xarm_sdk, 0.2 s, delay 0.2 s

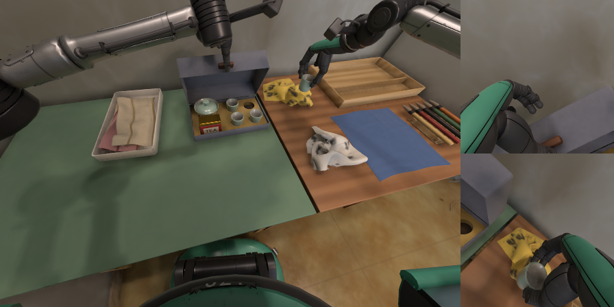R 637 -296 138, 1 0 -100, 97 25 1, 38, tips 15 19 124, 24 71 125, 6 72 125, -10 43 57, -22 42 51. L 655 -23 213, 43 -13 -90, -90 -16 -41, 62, tips 15 1 125, 24 -77 126, 6 -75 126, -10 -40 66, -21 -39 60. Base. Head -4 44. Camera 179 -6 425, 53 -5 -84, -7 -100 2
right.set_servo_cartesian([636.6, -296.0, 137.8, 179.3, 0.2, 104.5])
right.set_gripper_position(332)
right.move_thumb(15.2, 19.0, 124.4)
right.move_index(23.8, 70.7, 125.2)
right.move_middle(6.3, 72.3, 125.5)
right.move_ring(-9.8, 43.1, 56.6)
right.move_little(-22.2, 42.2, 50.9)
left.set_servo_cartesian([655.3, -22.7, 212.7, -155.7, -10.7, -84.9])
left.set_gripper_position(547)
left.move_thumb(14.8, 0.9, 124.6)
left.move_index(23.7, -76.6, 125.7)
left.move_middle(6.2, -75.3, 125.6)
left.move_ring(-10.1, -39.9, 66.5)
left.move_little(-21.3, -39.3, 59.9)
base.move(0.0, 0.0, 0.0)
head.move(-3.9, 44.0)

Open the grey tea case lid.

right.set_servo_cartesian([636.9, -296.0, 138.1, 179.3, 0.2, 104.5])
right.set_gripper_position(196)
right.move_thumb(15.8, 26.4, 123.3)
right.move_index(23.3, 66.6, 124.4)
right.move_middle(6.3, 69.1, 124.8)
right.move_ring(-9.9, 43.1, 56.7)
right.move_little(-21.9, 42.3, 50.9)
left.set_servo_cartesian([685.3, -17.4, 213.2, -166.3, -11.6, -82.9])
left.set_gripper_position(370)
left.move_thumb(14.9, -2.9, 124.7)
left.move_index(23.6, -66.8, 125.6)
left.move_middle(6.2, -67.6, 125.5)
left.move_ring(-10.1, -40.9, 66.4)
left.move_little(-20.3, -39.3, 59.8)
base.move(0.1, 0.1, 0.0)
head.move(-3.8, 44.0)
